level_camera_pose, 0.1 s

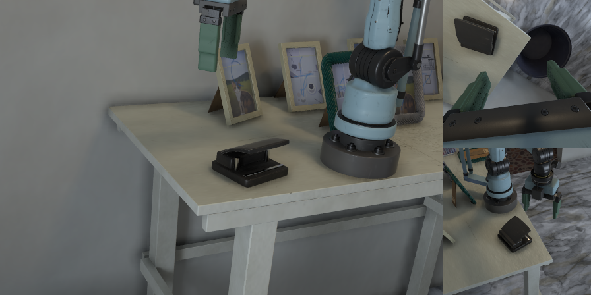R 17 238 987, 0 100 0, -32 0 -95, 94. Camera 484, 3 37 93, 100 -9 0
R504560497500600500468500405094

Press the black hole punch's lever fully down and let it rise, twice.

R513565503500600500468500405054
